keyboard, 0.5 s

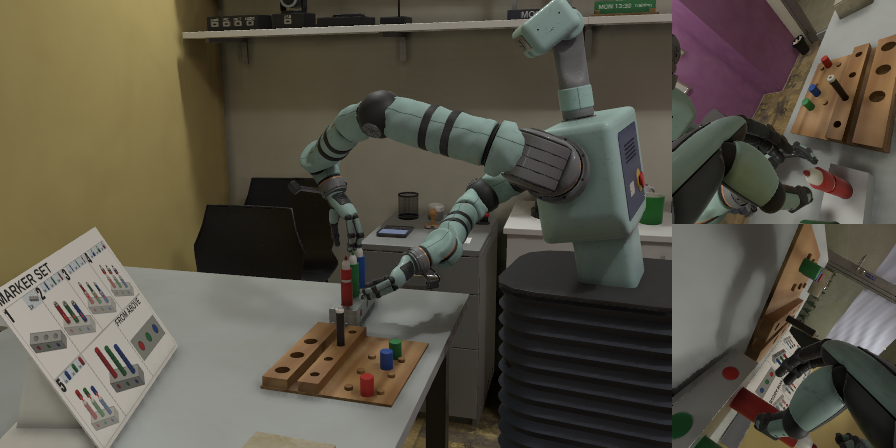R 54 532 1551, -92 34 19, -20 0 -98, 43, tips 13 11 104, 20 67 106, 5 68 106. L 7 430 1567, 0 100 0, -63 0 78, 38, tips 13 -13 104, 20 -65 106, 5 -64 105. Base. Camera 610, -1 24 97, 100 3 0

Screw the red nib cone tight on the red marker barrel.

L> a1 f1 s3 q1
